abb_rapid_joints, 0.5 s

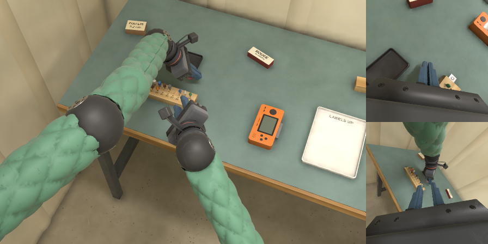R joints 37 27 -39 115 -153 58 -29, 839 -28 234, 77 50 -40, 61 -37 70, 22. L joints 93 -24 137 49 -83 -56 84, 1085 24 47, 29 -50 -82, -85 -52 1, 2. Torso joints 736. Camera 231 -315 1206, 49 23 -84, 39 -92 -3
T_ROB_R: MoveAbsJ [36.8,27.4,-38.7,115.0,-153.0,58.1,-28.8], vmax, fine, tool0;
T_ROB_R: g_MoveTo 22.3;
T_ROB_L: MoveAbsJ [92.9,-23.5,136.7,48.9,-83.5,-55.9,84.0], vmax, fine, tool0;
T_ROB_L: g_MoveTo 2.1;
Set_torso [736.0];

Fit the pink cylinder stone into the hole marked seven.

T_ROB_R: MoveAbsJ [36.9,27.4,-38.7,114.9,-152.8,58.3,-28.8], vmax, fine, tool0;
T_ROB_L: MoveAbsJ [97.4,-22.7,139.5,55.2,-79.9,-58.4,103.4], vmax, fine, tool0;
T_ROB_L: g_MoveTo 3.4;
Set_torso [733.8];
